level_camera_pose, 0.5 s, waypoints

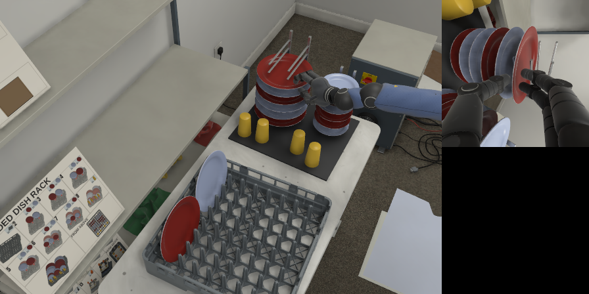R 304 1222 1391, -43 44 79, -21 -90 38, 18, tips 0 -21 176, 15 20 178, -15 18 178. Base. Camera 2219, -1 75 66, 100 1 0
R576805598457544579479410538018t500500500i500500500m500500500 B500500500

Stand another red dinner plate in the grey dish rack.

R575806599457544579478410538002t500508500i500492500m500491500
